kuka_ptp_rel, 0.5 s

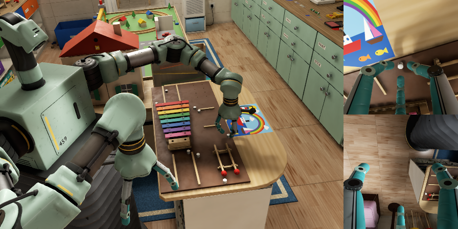R joints 103 36 -77 111 -121 132 121, 427 -148 299, 0 0 -100, 0 100 0, 142, tips 0 -82 147, 71 41 147, -71 41 147. L joints 92 56 -113 78 -108 83 -54, 529 439 44, 0 0 -100, 62 -78 0, 34, tips 0 25 147, 21 -13 147, -22 -13 147. Torso joints 339. Base. Camera 701 -541 863, -33 74 -59, 93 35 -7

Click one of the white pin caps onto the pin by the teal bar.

L: PTP_REL {A1 -1.71, A2 -0.45, A3 0.32, A4 -0.89, A5 0.17, A6 -1.53, A7 0.34}
L: GRIP(34.2)
